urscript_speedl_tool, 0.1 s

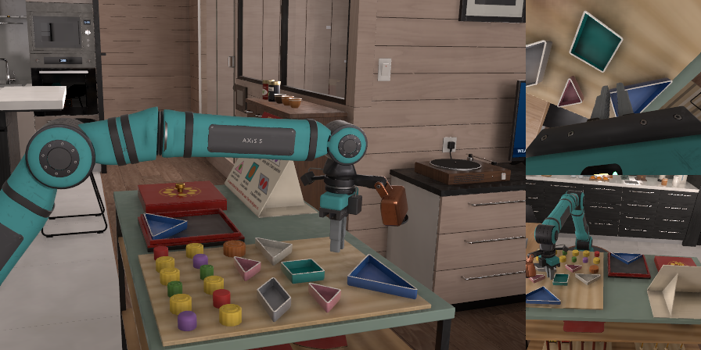R 165 423 1169, -1 100 0, 46 0 89, 14. Camera 512, 0 23 97, 100 -1 0

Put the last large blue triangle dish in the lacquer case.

speedl(in_tool([-0.147, -0.039, 0.044, 0.00, 0.00, 0.00]), a=5)
rq_move(223)
